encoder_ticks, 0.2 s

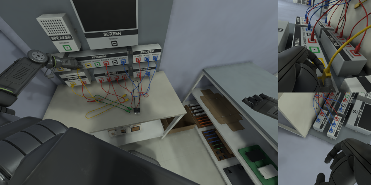R joints -18 65 25 118 99 -39 -103, 500 -361 1119, 90 -8 -42, 9 100 0, 13, tips 15 22 90, 15 57 91, 6 36 62, -8 34 55, -18 33 50. L joints -30 74 38 81 114 -55 -100, 461 590 1064, 55 28 -79, -52 85 -6, 6, tips 16 -26 91, 15 -51 92, 6 -38 52, -9 -37 46, -18 -35 43. Torso joints 795. Base. Head 21 52. Camera 119 24 1458, 58 22 -79, 35 -94 0
1843,2793,2337,3390,3178,1599,874,13,15,22,90,15,57,91,6,36,62,-8,34,55,-18,33,50,1702,2894,2485,2970,3346,1422,911,6,16,-26,91,15,-51,92,6,-38,52,-9,-37,46,-18,-35,43,795,0,0,2048,2281,2640

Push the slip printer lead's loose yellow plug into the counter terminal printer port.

1846,2796,2332,3389,3177,1602,877,13,15,21,90,15,58,91,6,36,62,-8,34,55,-18,33,49,1722,2915,2447,2942,3375,1433,893,0,18,-52,73,21,-28,72,6,-38,52,-9,-36,47,-18,-35,43,795,0,0,2048,2281,2640
